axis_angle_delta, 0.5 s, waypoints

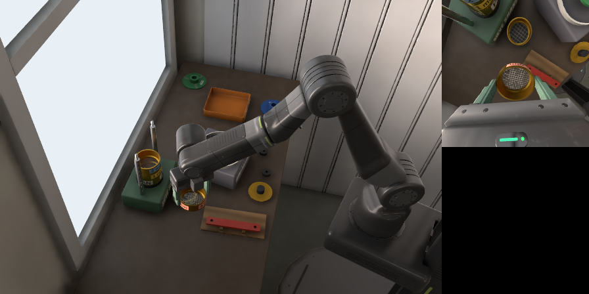R 546 260 171, 0 0 -100, -55 -83 0, 79. Camera 124 905 1250, 31 -59 -75, -87 -50 3

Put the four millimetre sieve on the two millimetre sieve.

position: 10.9 -5.4 11.1; rotation: -0.92 -0.39 0.01 0.1; gripper: 6.6
